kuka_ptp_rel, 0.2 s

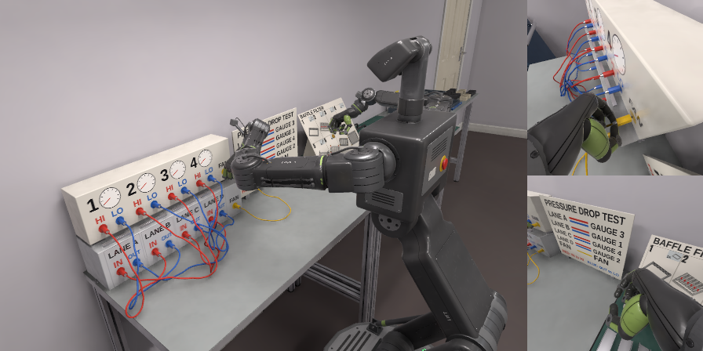R joints 69 82 -66 88 119 -58 -3, 480 -397 203, -9 50 -86, 98 18 0, 4, tips 18 33 106, 18 61 108, 6 43 74, -10 40 66, -22 39 59. L joints 82 22 -78 81 48 -104 155, 616 145 172, 47 -22 -86, 1 -97 25, 0, tips 17 -40 105, 19 -55 108, 6 -45 63, -10 -43 55, -22 -42 51. Torso joints 426. Base. Camera -333 972 738, 62 -66 -42, -74 -66 -6

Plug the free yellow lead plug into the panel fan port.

R: PTP_REL {A1 0.03, A2 -0.24, A3 -0.02, A4 -0.27, A5 -0.08, A6 -0.08, A7 -0.01}
R: GRIP(4.2)
L: PTP_REL {A1 0.24, A2 -0.87, A3 0.01, A4 -2.33, A5 -0.20, A6 0.85, A7 -1.17}
L: GRIP(0.4)
